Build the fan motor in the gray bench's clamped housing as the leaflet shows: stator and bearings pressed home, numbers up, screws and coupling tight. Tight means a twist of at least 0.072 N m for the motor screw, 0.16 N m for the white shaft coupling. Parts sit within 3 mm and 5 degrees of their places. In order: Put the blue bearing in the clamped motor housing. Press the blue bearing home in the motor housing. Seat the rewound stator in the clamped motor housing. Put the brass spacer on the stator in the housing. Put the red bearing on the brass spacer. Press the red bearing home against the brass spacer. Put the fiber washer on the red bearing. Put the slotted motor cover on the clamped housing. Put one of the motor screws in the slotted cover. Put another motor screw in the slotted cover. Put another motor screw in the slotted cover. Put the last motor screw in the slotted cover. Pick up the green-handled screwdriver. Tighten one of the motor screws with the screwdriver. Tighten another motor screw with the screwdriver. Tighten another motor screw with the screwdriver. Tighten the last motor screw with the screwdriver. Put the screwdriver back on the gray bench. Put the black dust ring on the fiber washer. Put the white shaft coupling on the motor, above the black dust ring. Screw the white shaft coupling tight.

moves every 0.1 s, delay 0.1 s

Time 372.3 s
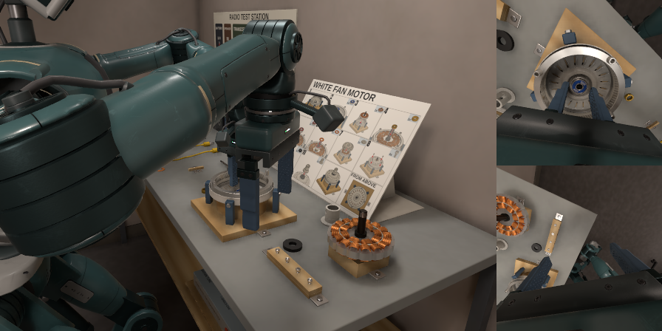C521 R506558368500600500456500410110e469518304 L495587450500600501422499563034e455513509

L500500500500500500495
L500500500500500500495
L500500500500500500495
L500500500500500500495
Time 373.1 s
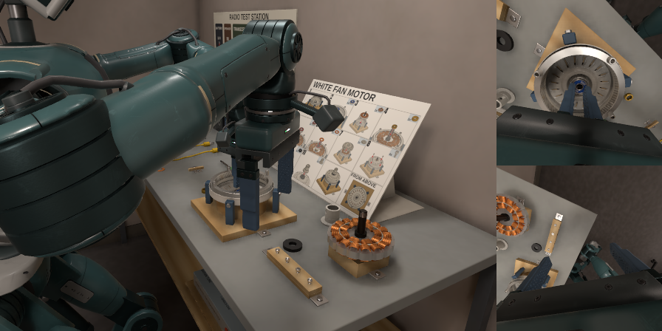C521 R506558368500600500456500410110e469518304 L495587450500600500422499563014e455513509

L500500500500500500496
L500500500500500500497
L500500500500500500497
L500500500500500500497
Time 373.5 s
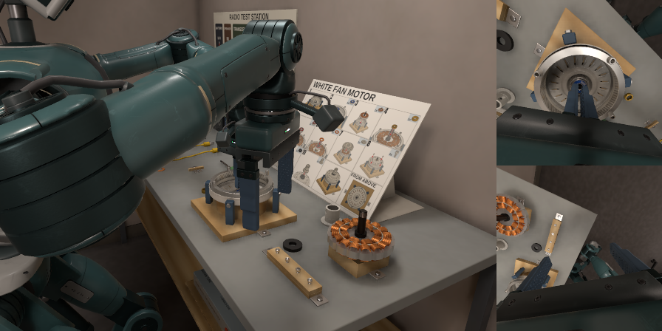C521 R506558368500600500456500410110e469518304 L495587450500600500422499563003e455513509

hold
L500501500
L500504500
L500508500
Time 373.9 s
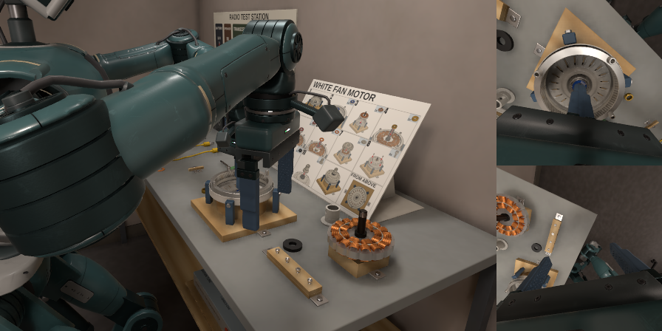C521 R506558368500600500456500410110e469518304 L495588450500600500422500563000e455514509

L500508500
L500507500
L500508500e501502499
L500510500e501502499
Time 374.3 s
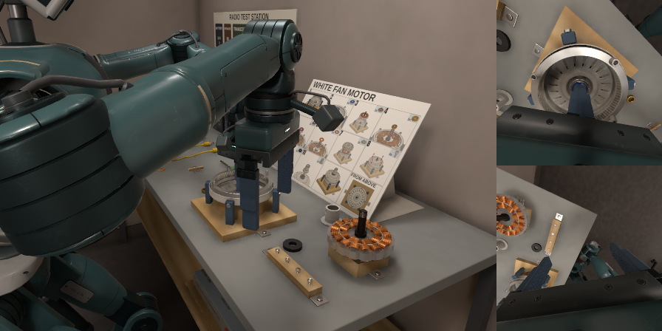C521 R506558368500600500456500410110e469518304 L495590450500600500422500563000e456514509

L500513500e501504499
L500515500
L500518500
L500520500
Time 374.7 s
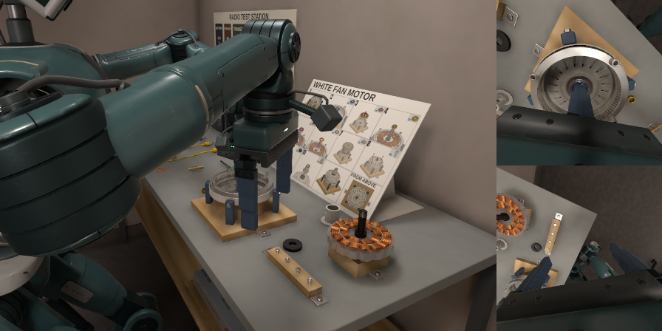C521 R506558368500600500456500410110e469518304 L495590450501600500422500563000e456514509

hold
hold
R508496504 L500508500
R515492509500500500460 L500494501
R525497518500500500460 L498474504
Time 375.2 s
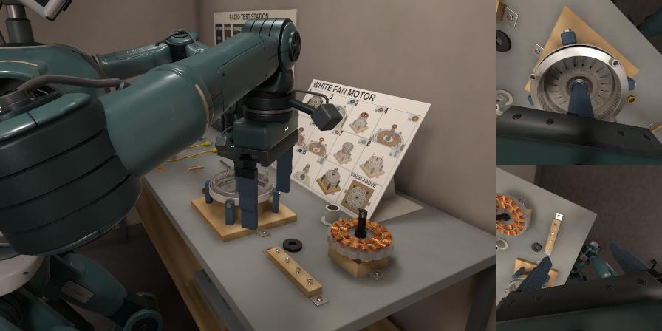C521 R508557369500600500456500410110e471517306 L495590450500600500422500563000e455514509

R532505525500500500460 L494456510500499499540
R538510530500500500460 L487459524500498500500
R540512531500500500460e529491534 L480472537500497501500
R539513531500500500460e527492536 L475481544500496500500
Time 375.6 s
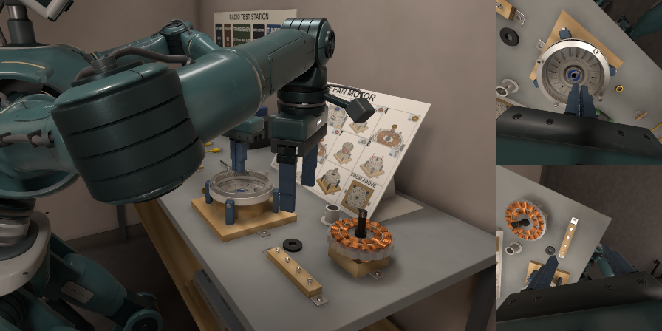C521 R522559380500600500456500410076e483513319 L491575457500600500421500561013e447506519

R539512530500500499463e525495537 L473485546500496500500
R540513530e524499540 L473487547500496501500
R541513531e523502543 L473487547500496501500
R539513529500500500500e520505543 L474487546500495500500
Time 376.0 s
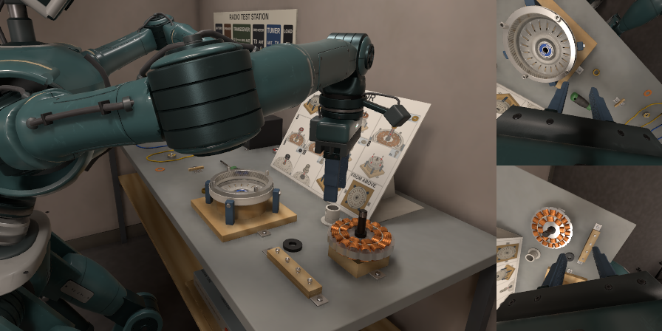C521 R539564393500600500456500410040e494512336 L480568477500600500417500556040e429504535

R535513527e517505543 L474486546500495500500
R525514519e511507531 L474487546501496501500
R515514511 L473486546501496501500
R507509504 L474486546500496501500
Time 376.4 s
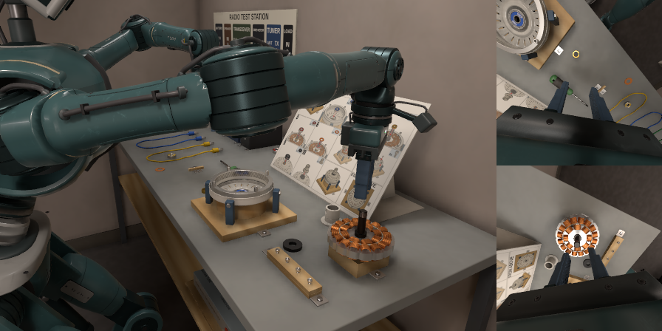C521 R551570402499600500456499410034e499515350 L468562497500600500414500551040e409507546

L474486546500496500500
L475487545500497500500e455514510
L477489542501497501500e460513507
L483497532501498501500e472512504
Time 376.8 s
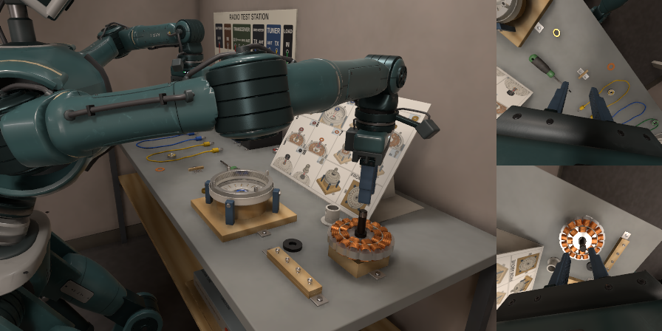C521 R552571403500600500456500410034e499515351 L457556516501600499411501546040e389513551

L489504521
L495504510
L499502503
L501500500500499500500
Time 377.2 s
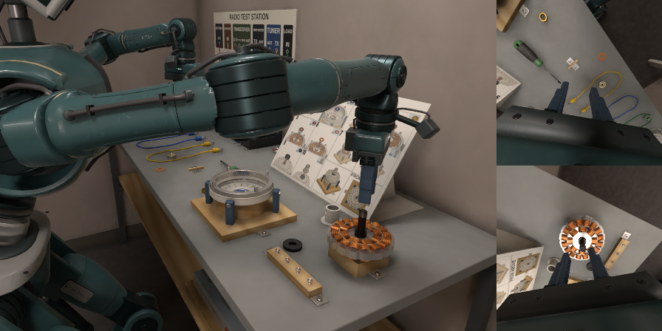C521 R552571403500600500456500410034e499515351 L452557524500600500411500545040e385516552

hold
R500502500 L500500500
R498508498
R496515496
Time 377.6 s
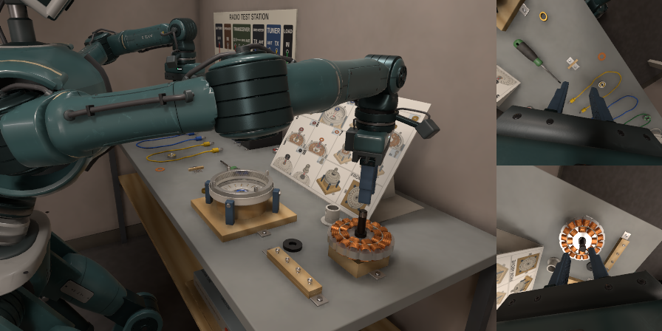C521 R552572403500600500456500410034e499516350 L453557524500600500410500544040e385516552

R496519496
R498522498
R499521500
R500519500
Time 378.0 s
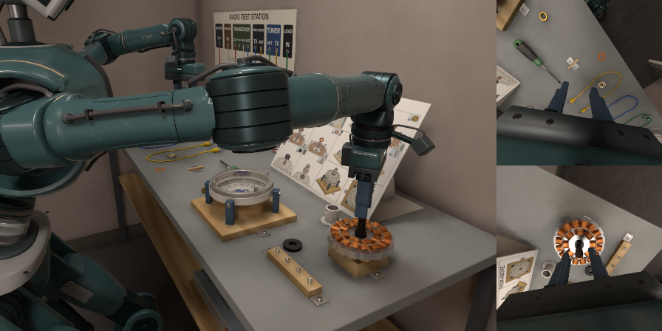C521 R551580402500600500456500410034e499519348 L453557524500600500410500544040e385516552

R500515500
R500510500
R500506500
hold
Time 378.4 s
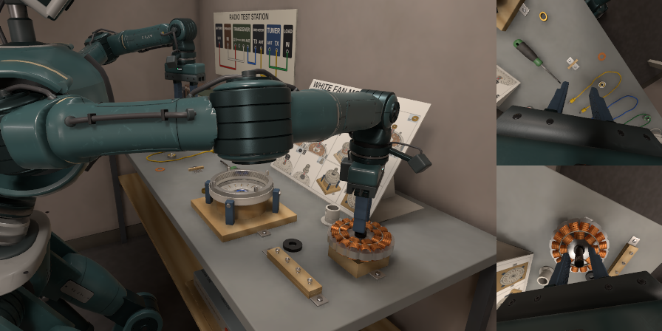C521 R551586402500600500456500410034e499522348 L453557524500600500410500544040e385516552

hold
R500499500501500500466
hold
R500500500
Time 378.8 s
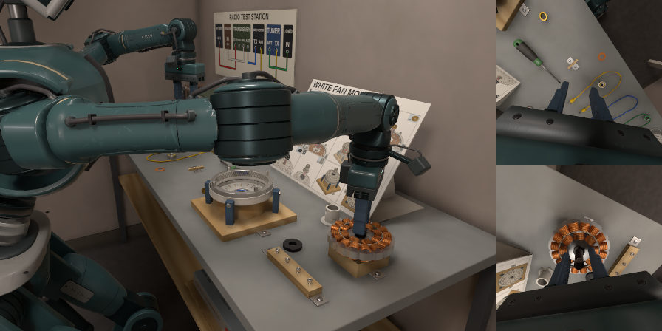C521 R551586401500600500456500410026e499522348 L453557524500600500410500544040e385516552

hold
hold
hold
hold
hold
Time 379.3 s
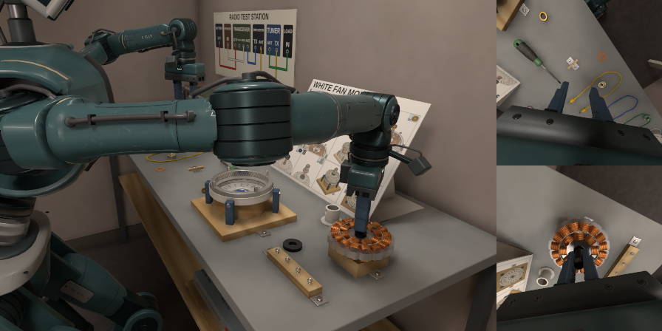C521 R551586401500600500456500410014e499522348 L453557524500600500410500544040e385516552

R500492501
R500483500
R501472501500500499500
R499467501
R492465508
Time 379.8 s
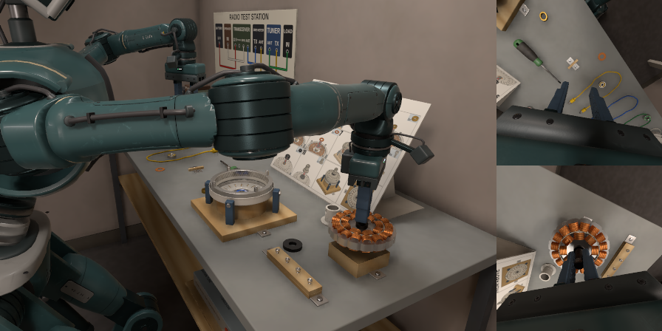C521 R551578402500600500456500410014e499518348 L453557524500600500410500544040e385516552

R482468515
R471473525
R464478531e498485506
R460480534e498484509
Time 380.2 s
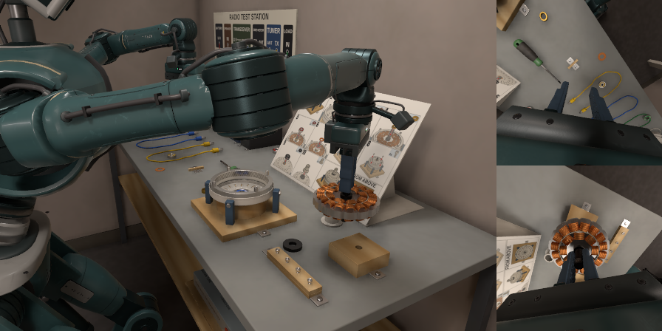C521 R540567411500600500456500410014e498512349 L453557524500600500410500544040e385516552

R459481534e499485513
R459483535e499487515
R460486534e500489518
R459490535e500490521
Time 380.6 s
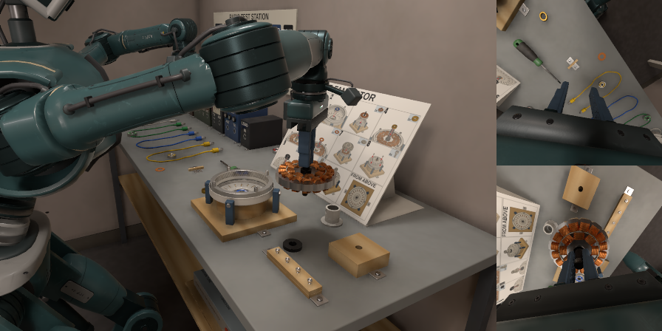C521 R523561426500600500456500410014e498507356 L453557524500600500410500544040e385516552

R459494535e500491524
R458497536e499492527
R459498535e498492529
R461503533e498495530
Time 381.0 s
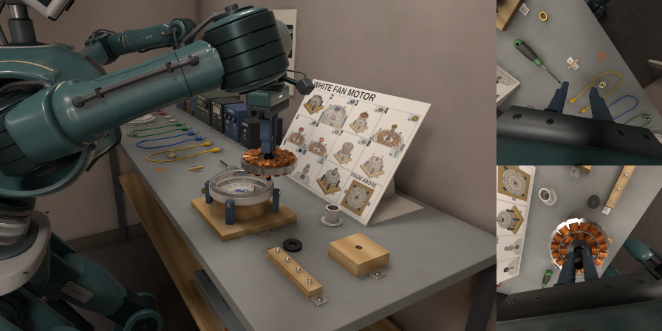C521 R505561442501600500456500410014e497504367 L453557524500600500410500544040e385516552

R465508530e498498529
R478515518500500501500e500504519
R492518506e502508507
R500512499e502506500
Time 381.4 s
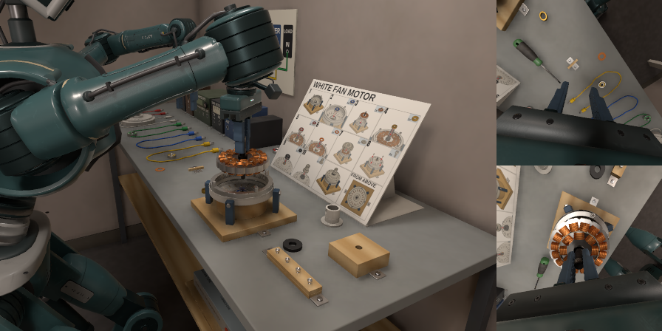C521 R495567450500600500456500410014e497505376 L453557524500600500410500544040e385516552

Re501502499
hold
hold
R499503498
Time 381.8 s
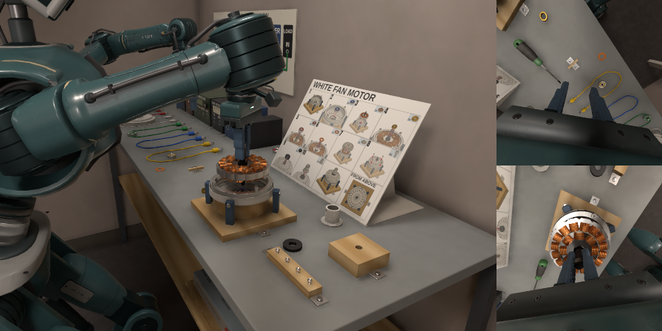C521 R495569450500600500456500410014e498506376 L453557524500600500410500544040e385516552

R498508497
R498509498
R500505500
R500503500
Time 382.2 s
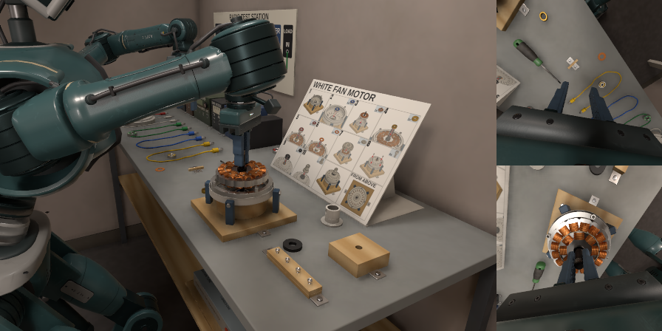C521 R495573449500600500456500410014e498508375 L453557524500600500410500544040e385516552

R499503500
R500505500
R500507500
R500507500
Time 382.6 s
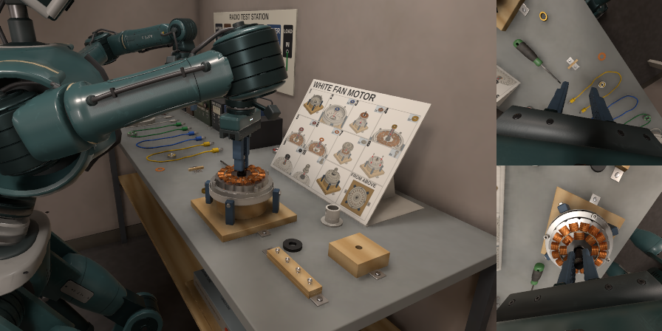C521 R495576449500600500456500410014e499510376 L453557524500600500410500544040e385516552

R500507499
hold
hold
R501498500
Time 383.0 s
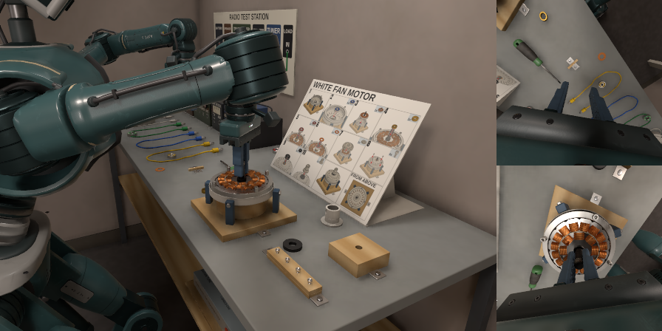C521 R495579449500600500456500410014e499511376 L453557524500600500410500544040e385516552

hold
hold
R500500500
R500503499
R501506499
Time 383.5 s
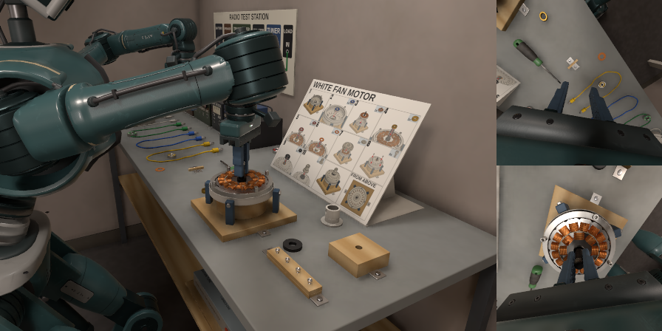C521 R495579449500600500455500410014e499511376 L453557524500600500410500544040e385516552

R501509499
R501511499
R501514499
R501517499
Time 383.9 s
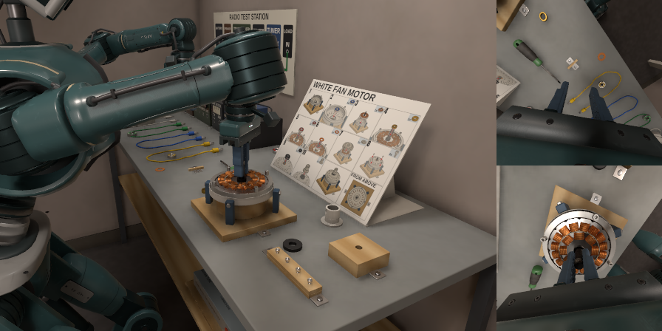C521 R495579449500600500456500410014e499511376 L452557524500600500410500544040e385516552

R501519499
R501520499
hold
hold
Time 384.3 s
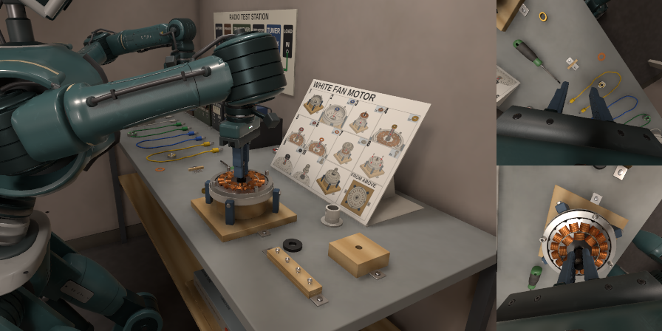C521 R495580449500600500456500410014e499512376 L452557524500600500410500544040e385516552

hold
R501511499
R501506499e500500499
R501502499e500499498
R501498499e500498499
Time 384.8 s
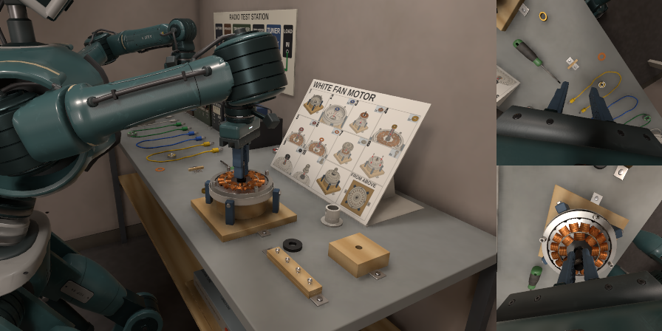C521 R495580449500600500456500410014e499511376 L452557524500600500410500544040e385517552

R501496499e500498498
R501495499e499496500
hold
hold
